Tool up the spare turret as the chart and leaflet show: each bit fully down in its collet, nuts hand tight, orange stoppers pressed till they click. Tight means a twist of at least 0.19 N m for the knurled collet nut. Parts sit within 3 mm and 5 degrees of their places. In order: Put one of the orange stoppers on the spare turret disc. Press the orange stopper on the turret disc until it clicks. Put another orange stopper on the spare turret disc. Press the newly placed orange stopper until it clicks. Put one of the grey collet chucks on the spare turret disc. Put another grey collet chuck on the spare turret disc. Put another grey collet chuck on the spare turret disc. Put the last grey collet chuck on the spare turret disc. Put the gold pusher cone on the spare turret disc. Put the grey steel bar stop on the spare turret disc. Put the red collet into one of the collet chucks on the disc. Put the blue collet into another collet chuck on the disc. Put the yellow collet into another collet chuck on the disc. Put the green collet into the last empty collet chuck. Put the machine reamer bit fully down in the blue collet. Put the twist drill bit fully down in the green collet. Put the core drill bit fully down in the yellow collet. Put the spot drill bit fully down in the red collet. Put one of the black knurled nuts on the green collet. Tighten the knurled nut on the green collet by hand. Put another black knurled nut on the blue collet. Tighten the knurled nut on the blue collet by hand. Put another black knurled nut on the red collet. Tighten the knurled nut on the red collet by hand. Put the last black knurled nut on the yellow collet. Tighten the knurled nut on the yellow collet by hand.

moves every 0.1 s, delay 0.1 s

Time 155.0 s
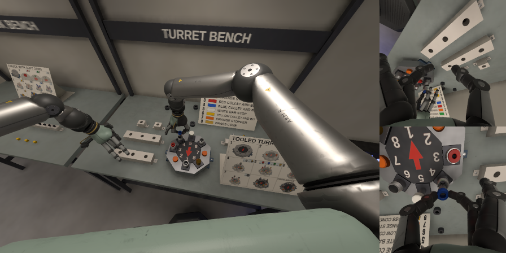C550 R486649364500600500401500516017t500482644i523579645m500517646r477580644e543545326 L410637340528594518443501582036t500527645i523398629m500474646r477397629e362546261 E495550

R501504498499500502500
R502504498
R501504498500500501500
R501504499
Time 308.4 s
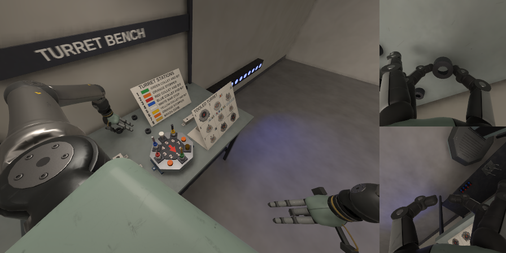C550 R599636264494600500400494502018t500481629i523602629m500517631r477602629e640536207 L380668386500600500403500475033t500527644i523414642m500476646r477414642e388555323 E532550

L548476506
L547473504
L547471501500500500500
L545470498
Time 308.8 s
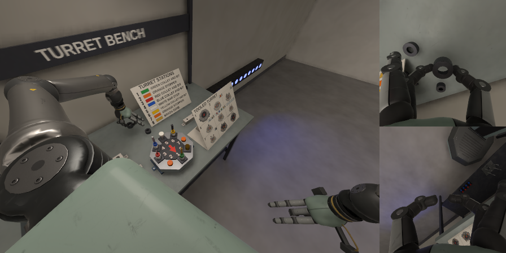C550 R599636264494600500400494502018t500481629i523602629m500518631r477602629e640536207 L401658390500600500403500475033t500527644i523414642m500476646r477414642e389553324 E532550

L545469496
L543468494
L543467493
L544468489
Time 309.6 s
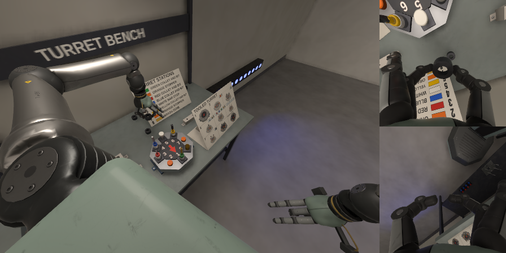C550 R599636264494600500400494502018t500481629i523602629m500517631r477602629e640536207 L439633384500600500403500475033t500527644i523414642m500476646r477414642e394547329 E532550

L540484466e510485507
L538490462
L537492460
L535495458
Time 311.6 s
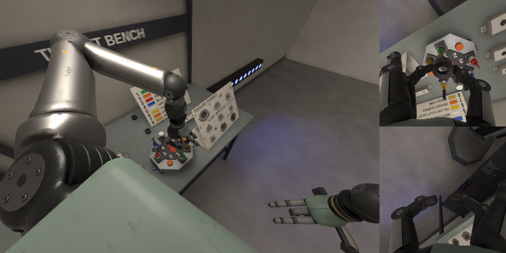C550 R599636264494600500400494502018t500481629i523602629m500517631r477602629e640536207 L488629333500600500403500475033t500527644i523414642m500476646r477414642e421532345 E532550

hold
hold
L503504498
L505510497
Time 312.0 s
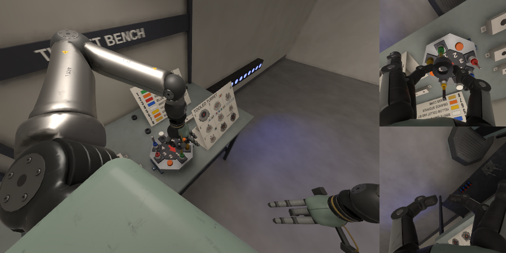C550 R599636264494600500400494502018t500481629i523602629m500517631r477602629e640536207 L489630333500600500403500475033t500527644i523414642m500476646r477414642e422533345 E532550

L503516498500500499500
L501520499
L499522499e505509504
L499522498500500499500
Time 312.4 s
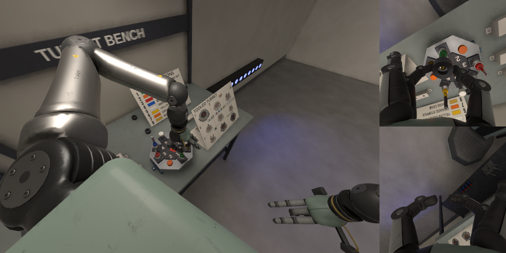C550 R599636264494600500400494502018t500481629i523602629m500518631r477602629e640536207 L490639333500600500403500475033t500527644i523414642m500476646r477414642e425537347 E532550

L499522498
L499521499
L500517500
L500513499
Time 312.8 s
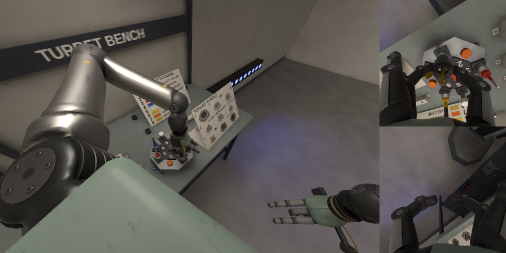C550 R599636264494600500400494502018t500481629i523602629m500517631r477602629e640536207 L490647333501600499403501475033t500527644i523414642m500476646r477414642e426541348 E532550

L499507498
L499502499
hold
hold
L499500499
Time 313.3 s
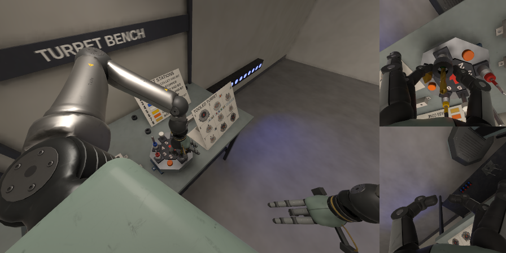C550 R599636264494600500400494502018t500481629i523602629m500517631r477602629e640536207 L490650333501600500403501475033t500527644i523414642m500476646r477414642e427544349 E532550

L500502499
L500503499
L499504499
L499504499
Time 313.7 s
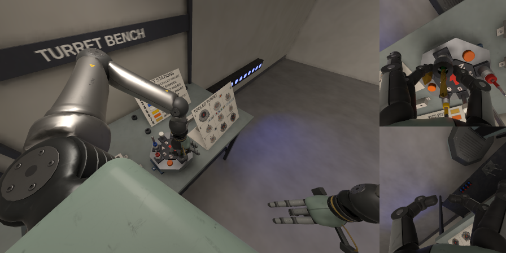C550 R599636264494600500400494502018t500481629i523602629m500517631r477602629e640536207 L490652333501600499403501475033t500527644i523414642m500476646r477414642e427545349 E532550

L500504499
L500504499
L499504499
L499503499
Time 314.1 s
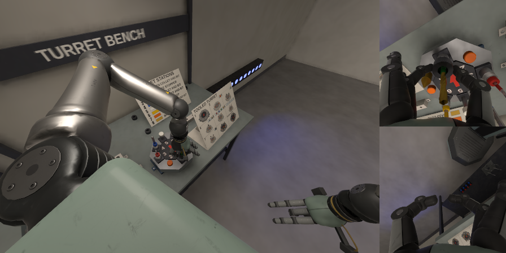C550 R599636264494600500400494502018t500481629i523602629m500517631r477602629e640536207 L490654333501600500403501475033t500527644i523414642m500476646r477414642e428546349 E532550

L499503499
L500503499
hold
hold
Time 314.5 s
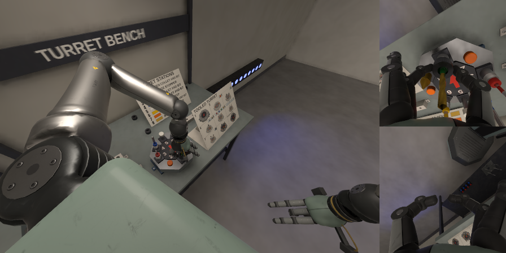C550 R599636264494600500400494502018t500481629i523602629m500517631r477602629e640536207 L490655333501600500403501475033t500527644i523414642m500476645r477414642e428546349 E532550

L500499499
hold
hold
hold
hold
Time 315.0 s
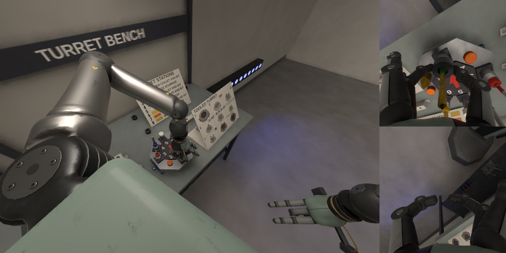C550 R599636264494600500400494502018t500481629i523602629m500517631r477602629e640536207 L490655333501600500403501475033t500527644i523414642m500476646r477414642e428546349 E532550

hold
L501500498500510500500
L501500498500529500500
L500500499500542499500
L500500499499545499500
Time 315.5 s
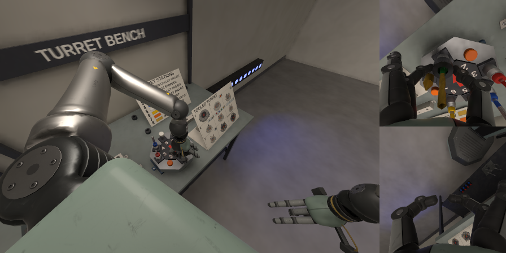C550 R599636264494600500400494502018t500481629i523602629m500517631r477602629e640536207 L490655333501600499400501503033t500527644i523414642m500476646r477414642e428546349 E532550

L501499499499545500500
L501499499500546500500
L501500499500546499500
L500500498500545499500
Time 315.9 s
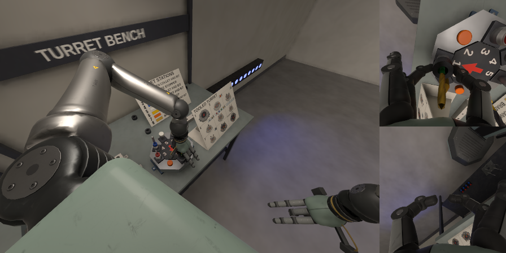C550 R599636264494600500400494502018t500481629i523602629m500517631r477602629e640536207 L490655333500600498419501558033t500527644i523414642m500476646r477414642e428546349 E532550

L500499499500545500500
L501499499500545500500
L501500499500547499500
L500500499500545499500
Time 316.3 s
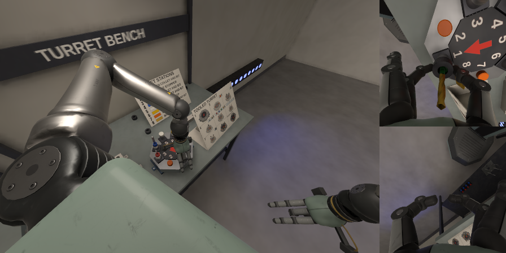C550 R599636264494600500400494502018t500481629i523602629m500517631r477602629e640536207 L490655333499600498482502598033t500527644i523414642m500476646r477414642e429545349 E532550

L500500499500545500500
L501500499500546500500
L501500499500546500500
L500500499500545499500
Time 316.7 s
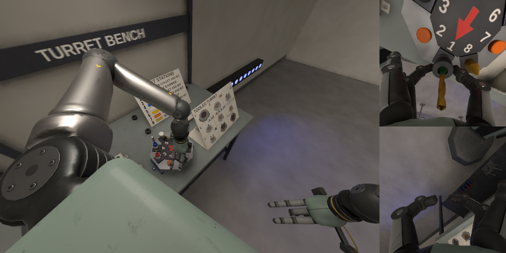C550 R599636264494600500400494502018t500481629i523602629m500517631r477602629e640536207 L490655333499600499540501592033t500527644i523414642m500475646r477414642e431545350 E532550

L500500499500545499500
L500500499500545500500
L501500499500546500500
L501500499499545500500
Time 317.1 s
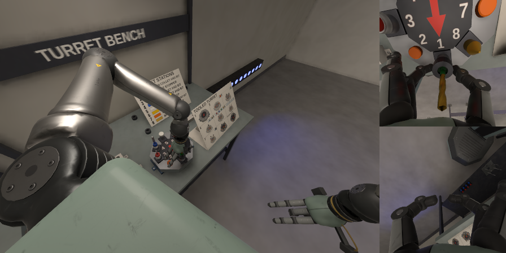C550 R599636264494600500400494502018t500481629i523602629m500518631r477602629e640536207 L490655333499600500589501545033t500526644i523414642m500475646r477414642e431544350 E532550

L500500499499545500500
L500500499500545499500
L501499499500545499500
L501499499500545500500
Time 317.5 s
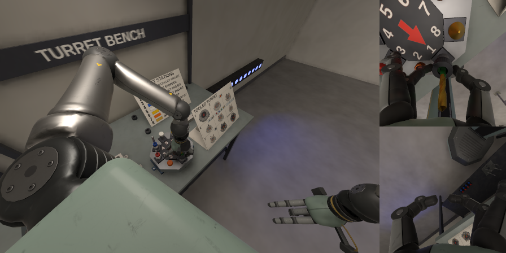C550 R599636264494600500400494502018t500481629i523602629m500517631r477602629e640536207 L490655333499600500598501479033t500526644i523414642m500475646r477414642e431543350 E532550

L501500499500546500500
L500500499500546499500
L500500499500545499500
L501500499500543500500
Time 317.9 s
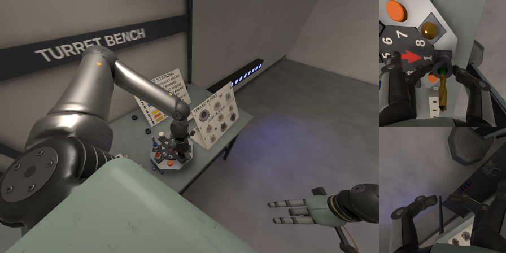C550 R599636264494600500400494502018t500481629i523602629m500518631r477602629e640536207 L490655333500600501556501417033t500526644i523414642m500475646r477414642e431543350 E532550

L501500499500528500500
L501500499500511499500
hold
hold
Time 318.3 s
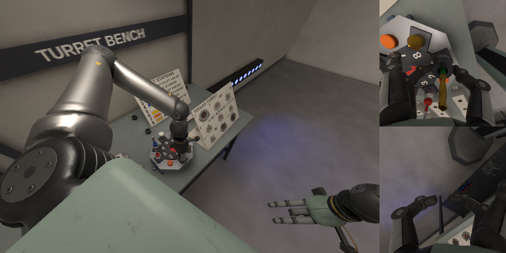C550 R599636264494600500400494502018t500481629i523602629m500517631r477602629e640536207 L490655333500600501525501403033t500526644i523414642m500475646r477414642e431542350 E532550

L500499499500500500500
hold
hold
hold
L500499499500500500500
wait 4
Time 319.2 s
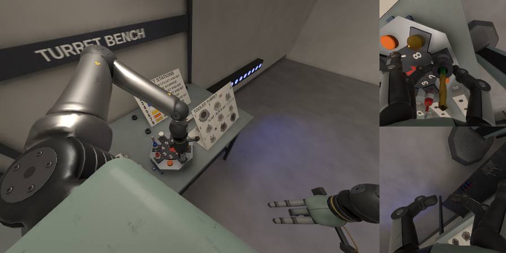C550 R599636264494600500400494502018t500481629i523602629m500517631r477602629e640536207 L490655333500600501525501403033t500526644i523414642m500475646r477414642e431542350 E532550

L500500499500499500500t500484495m500527490
L501500499500498500500t500499500m500501500e499507500
L501500499500498500500t500501500m500500501e498510500
L501500499500498500500m500501500e497509500
L500501499500496500500t500501500m500501500e498505500
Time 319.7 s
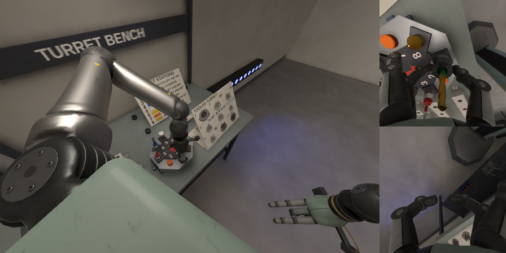C550 R599635264494600500400494502018t500481629i523602629m500518631r477602629e640536207 L490655333500600501526501404037t500528644i523414642m500472646r477414642e430544350 E532550

L499500499500491500500t500501500m500501499e499503500
L499499499500473500500t500503500m500499499
L499500499500455500500e503502501
L499500499500446500500
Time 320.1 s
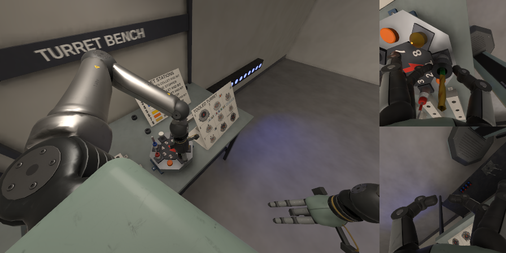C550 R599636264494600500400494502018t500481629i523602629m500518631r477602629e640536207 L490655333500600501545501411040t500529644i523414642m500471646r477414642e429546349 E532550

L500499499500445500500t500500499
L499499498500446501500t500499500
Re500500500 L500499499500445501500m500501500e502503501
L500499499501445500500
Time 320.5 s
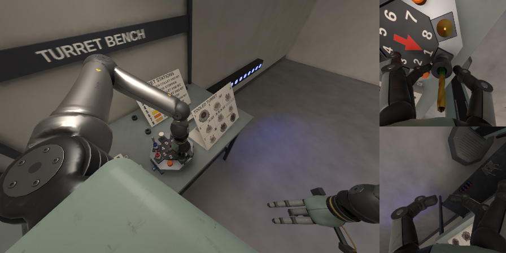C550 R599637264494600500400494502018t500481629i523602629m500517631r477602629e640537207 L490656333499600500598501482042t500530644i523414642m500471646r477414642e429549350 E532550

L500499499501446500500
L499499499500446500500e499503500
L499499499500445501500
L499499500500445501500t500501500i500497498m500500501r500497498
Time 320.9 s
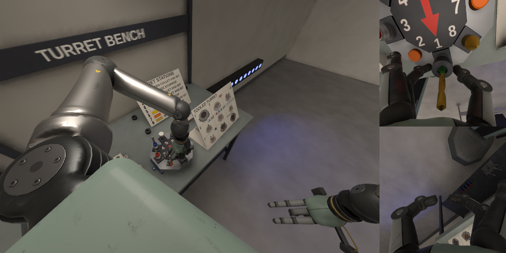C550 R599636264494600500400494502018t500481629i523602629m500518631r477602629e640536207 L490655333499600500581501559041t500530644i523414642m500471646r477414642e428550349 E532550

L500500499500445500500i500491494m500499500r500491494
L499499499500445500500t500502501i500489492r500489492e499501499
L499499499500446500500i500492494m500499500r500492494e501496500
L499499499500445501500i500496496r500496496
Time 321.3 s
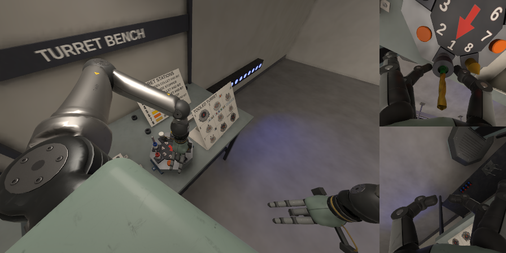C550 R599636264494600500400494502018t500481629i523602629m500517631r477602629e640536207 L490655333499600498522502598043t500531644i523406637m500470646r477406637e427551349 E532550

L500499499500444501500i500496497r500496497
L500499499501445500500
L499499499501445500500i500493494r500493494e498503499
L498499499500445500500i500496497r500496497
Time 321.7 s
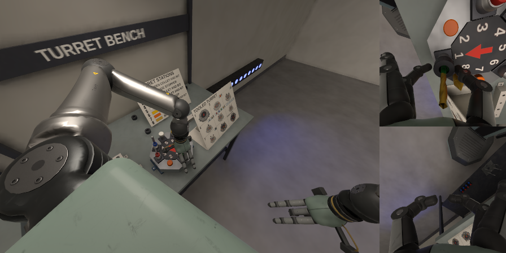C550 R599636264494600500400494502018t500481629i523602629m500517631r477602629e640536207 L490655333500600499443501582045t500532645i523403634m500470646r477403634e426552349 E532550

L499499499500449500500
L500500498500467500500
L500500499i500498498r500498498
Lm500499500
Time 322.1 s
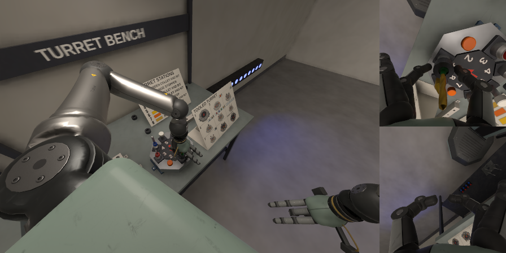C550 R599636264494600500400494502018t500481629i523602629m500517631r477602629e640536207 L490655333501600499404501527045t500532645i523400631m500470646r477400631e424553348 E532550

hold
Li500499499r500499499
L499499499500500500500i500499499r500499499
Lt500497500m500503500
L500499499500501500500t500495500m500504500
L500499499500503500500t500495500m500504500
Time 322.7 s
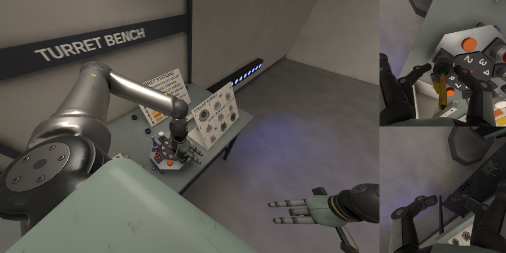C550 R599636264494600500400494502018t500481629i523602629m500517631r477602629e640536207 L490655333501600499404501527043t500531645i523398629m500470646r477398629e424553348 E532550

L500499499500505500500t500501500m500504500
L500499499500517500500t500499500m500501500e505497501
L500499499500536500500t500490498i500502502m500512497r500502502
L500500500500550499500t500477492i500506505m500530488r500506505e504495501
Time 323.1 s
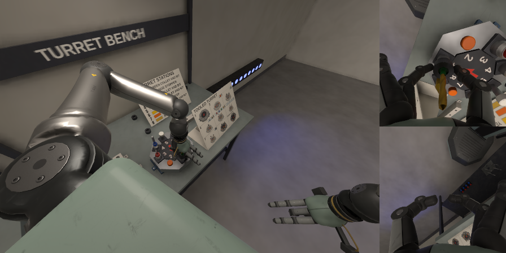C550 R599636264494600500400494502018t500481629i523602629m500517631r477602629e640536207 L490655333501600498408501538039t500531645i523398629m500474646r477398629e425553348 E532550

L500500500500555499500t500466485m500544476
L500499499500556500500i500506505m500542477r500506505
L501499499500554500500t500470488i500506505m500540479r500506505e507494503
L501499499500555499500t500472489i500507505m500538481r500507505
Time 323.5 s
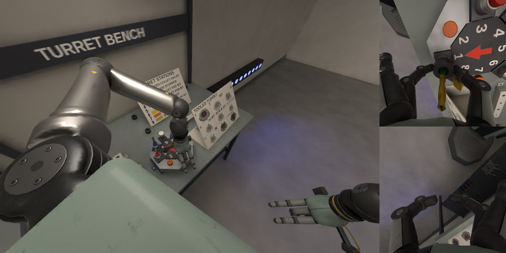C550 R599635264494600500400494502018t500481629i523602629m500518631r477602629e640535207 L490654333499600498471501596034t500528644i523404635m500476645r477404635e427550349 E532550

L501499499500556499500t500473490i500507505m500537482r500507505
L501499499500554500500t500474490i500506504m500536482r500506504
L501499499500555500500i500506503r500506503e506495502
L501499499500555499500i500504502m500536483r500504502
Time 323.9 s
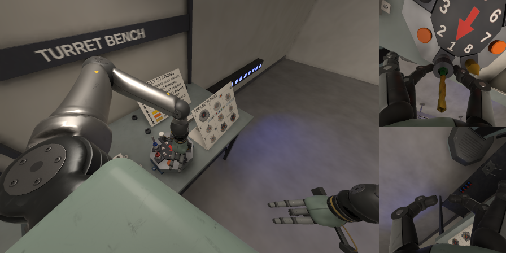C550 R599636264494600500400494502018t500481629i523602629m500517631r477602629e640536207 L490655333499600499541502591034t500528644i523411640m500476646r477411640e428550349 E532550

L501499499500555499500i500504502r500504502e504495501
L501499499500555499500i500505502r500505502
L501499498500555499500
L501499498500555499500i500504502r500504502e506493501
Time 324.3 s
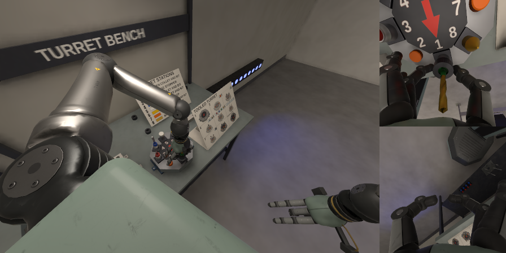C550 R599636264494600500400494502018t500481629i523602629m500517631r477602629e640536207 L490655333499600500595501531034t500528644i523417643m500476646r477417643e429547349 E532550

L501498498500555500500i500503501r500503501
L501498498500555499500e501499500
L501498498499555499500e495506499
L500498498499556499500
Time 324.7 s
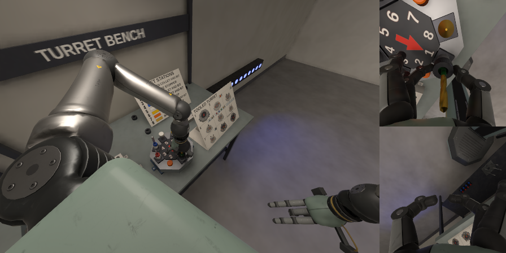C550 R599636264494600500400494502018t500481629i523602629m500517631r477602629e640536207 L490655333499600501588502452034t500528644i523422645m500476646r477422645e430546350 E532550

L500498498500555499500
L500498497500542499500
L500498497499520499500t500475491m500535483
hold
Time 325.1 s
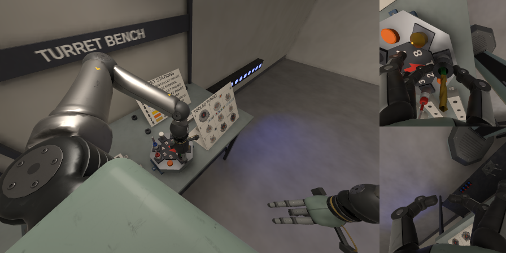C550 R599636264494600500400494502018t500481629i523602629m500517631r477602629e640536207 L490656333500600502527502404034t500527644i523422645m500476646r477422645e429547349 E532550

L500498498
L500498498500500500500
hold
hold
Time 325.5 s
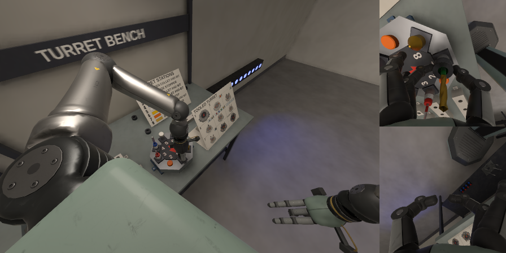C550 R599636264494600500400494502018t500481629i523602629m500517631r477602629e640536207 L490656333500600502526501403034t500527644i523422645m500475646r477422645e429547349 E532550

L500498498499499500500t500487497m500519494
L500498498499498500500t500501500m500501500
L500498498500496500500m500500501
L500499498500491500500m500501500
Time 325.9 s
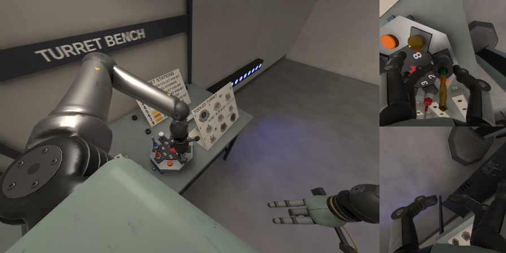C550 R599636264494600500400494502018t500481629i523602629m500517631r477602629e640536207 L490655333500600501528501404038t500529645i523422645m500473647r477422645e429547349 E532550

L499499498500473500500t500501500m500501500
L499499499500455500500i500498499m500500499r500498499e501502500
L499500499500447500500t500503500m500499499
L499500499500445500500
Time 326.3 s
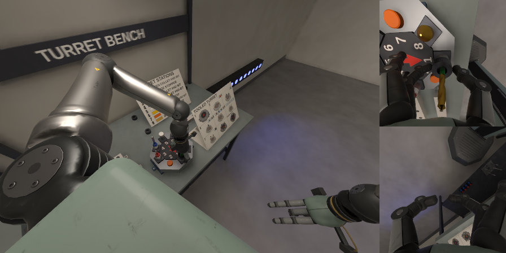C550 R599636264494600500400494502018t500481629i523602629m500518631r477602629e640536207 L490655333500600501576501435041t500530644i523421644m500471646r477421644e428548349 E532550

L499499499500445500500
L500499499500446500500e502502501
L500499500500445501500
L500499500500445501500i500491496m500499500r500491496
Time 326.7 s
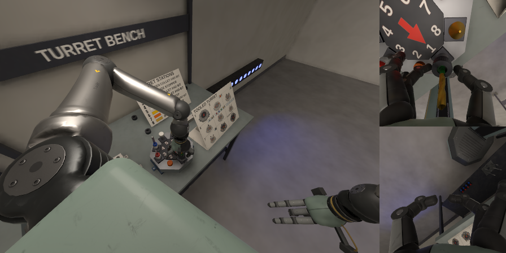C550 R599636264494600500400494502018t500481629i523602629m500517631r477602629e640536207 L490655333499600500599501510043t500532644i523421644m500470646r477421644e428550349 E532550

L500500499501445500500
L499500499501446500500e500502500
L499499500500446500500i500492495r500492495
L499499500500446500500i500491494r500491494
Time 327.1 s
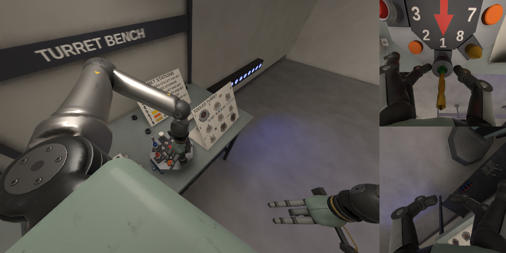C550 R599636264494600500400494502018t500481629i523602629m500517631r477602629e640536207 L490655333499600499560501580044t500532644i523411639m500470646r477411639e427551349 E532550

L499499499500445501500t500501500i500490492r500490492
L499500499500446501500i500492493m500499501r500492493
L500500499500445500500i500494495r500494495e499503499
L500499499500445500500i500496497r500496497
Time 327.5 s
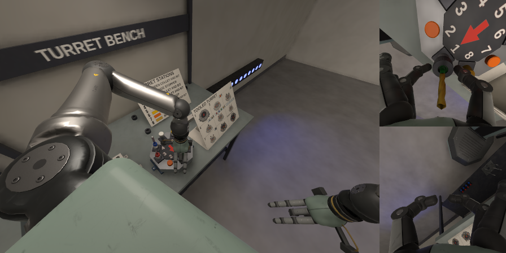C550 R599636264494600500400494502018t500481629i523602629m500517631r477602629e640536207 L490655333500600498482502598046t500532644i523400631m500469647r477400631e425553348 E532550

L499499499500446500500i500497498r500497498
L499499499500445501500e498502500
L499499500500445501500
L500499500501450500500
